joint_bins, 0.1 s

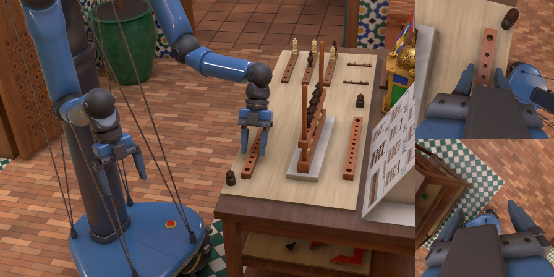R joints 23 -4 127 0 -106 0, 417 -358 968, 27 -11 -96, -39 -92 0, 94. L joints -11 21 77 27 -83 -61, 584 12 891, 14 -48 -86, -96 -29 0, 45. Torso joints 741. Base. Camera 1334 -1190 1890, -50 66 -55, 83 56 -8

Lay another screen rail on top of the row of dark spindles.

128 128 128 128 128 128 255 127 129 125 128 131 127 123 128 128 128 128
